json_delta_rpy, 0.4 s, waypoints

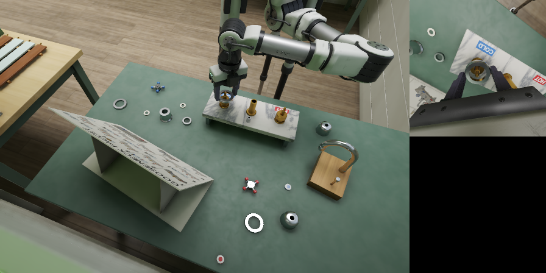R 496 -226 135, 0 0 -100, -31 95 0, 57. Base. Camera 1040 -330 719, -54 3 -84, 6 100 0

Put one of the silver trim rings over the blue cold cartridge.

{"arm": {"position": {"x": -3.3, "y": -2.0, "z": -5.8}, "grip": 0.43}, "base": {"forward": 0.1, "left": 0.1, "turn_left": 0.0}}
